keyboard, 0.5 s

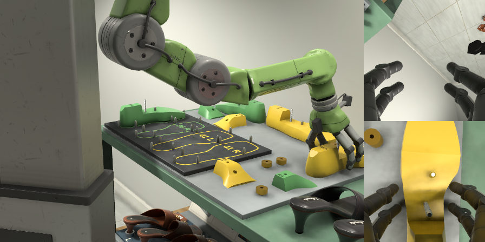R 393 436 1110, 32 94 14, 59 -8 -80, 75, tips 18 -46 146, 18 46 146, -18 45 147, -18 -46 147. L -379 321 1506, 4 85 53, -100 2 5, 65, tips 18 41 147, 18 -41 146, -18 -41 146, -18 41 146. Base. Camera 474, 0 29 96, 100 0 0

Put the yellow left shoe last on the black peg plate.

R> x11 thumb 0 7 0 index 0 -5 0 middle 0 -14 0 ring 0 14 0
